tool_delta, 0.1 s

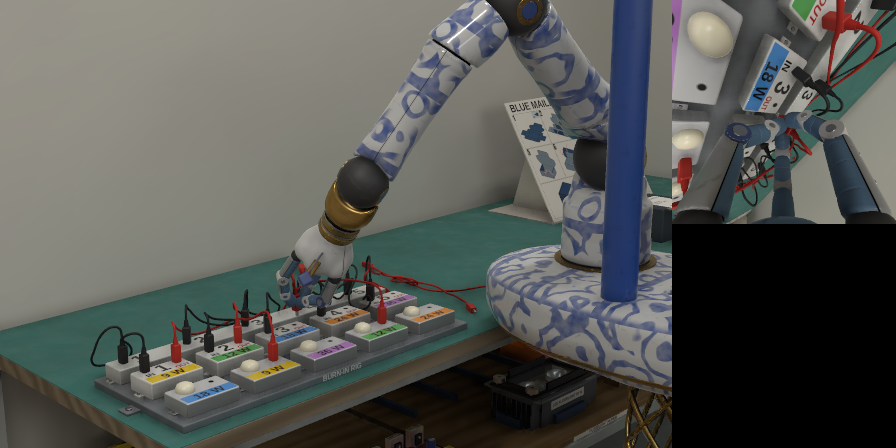R -66 515 1586, -39 82 42, -56 -57 60, 2, tips 0 -4 144, 11 3 146, -11 3 145. Base. Camera 599, 0 24 97, 100 2 0

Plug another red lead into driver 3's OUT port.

R500501501500501501512t500516490i474489482m525488482 B500500500
